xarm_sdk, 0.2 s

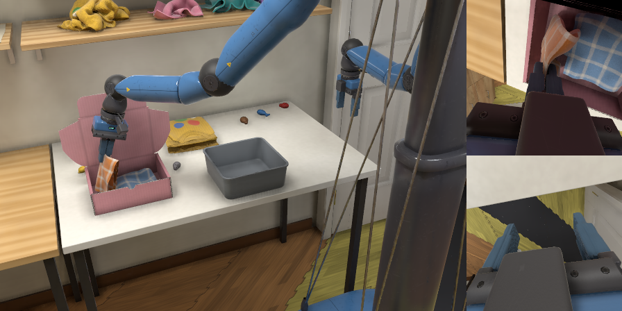R 498 -192 903, 0 0 -100, 100 0 0, 81. L 458 696 921, 0 33 -94, 0 -94 -33, 6. Base. Camera -831 763 1584, 82 -31 -48, -37 -93 -3
right.set_servo_cartesian([497.6, -192.1, 903.3, 179.8, 0.2, 90.1])
right.set_gripper_position(729)
left.set_servo_cartesian([458.3, 696.2, 921.4, -160.8, 0.2, 0.1])
left.set_gripper_position(58)
base.move(0.0, 0.0, 0.0)

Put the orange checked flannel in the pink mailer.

right.set_servo_cartesian([497.7, -192.1, 903.2, 179.7, 0.3, 90.1])
left.set_servo_cartesian([457.9, 693.0, 902.9, -160.0, -0.1, 0.1])
left.set_gripper_position(60)
base.move(0.1, -0.1, 0.0)
